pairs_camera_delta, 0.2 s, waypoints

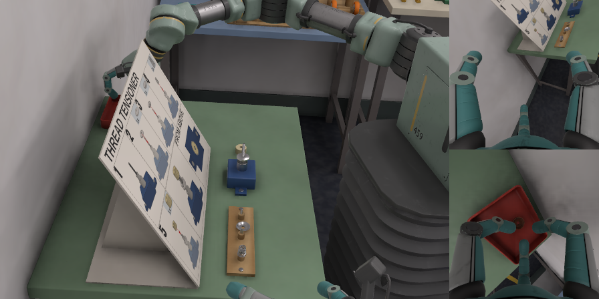R -251 -116 1387, -52 69 50, -39 -71 58, 31, tips 0 -24 133, 20 12 133, -20 11 133. L 65 205 654, -60 -5 80, 75 -38 55, 142, tips 0 82 147, 71 -41 147, -71 -41 147. Base. Camera 742, 5 -82 -56

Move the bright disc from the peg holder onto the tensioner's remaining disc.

R: position x=+43 y=-8 z=-8 rotation rx=+0.0 ry=+1.0 rz=-1.5 thumb thumb_x=+0 thumb_y=+0 thumb_z=-1 index index_x=-1 index_y=+0 index_z=+0 middle middle_x=+0 middle_y=+0 middle_z=+0 | L: position x=+0 y=+0 z=+0 rotation rx=+0.0 ry=+0.0 rz=+0.0 | base forward=+0 left=+0 turn_left=+0.0
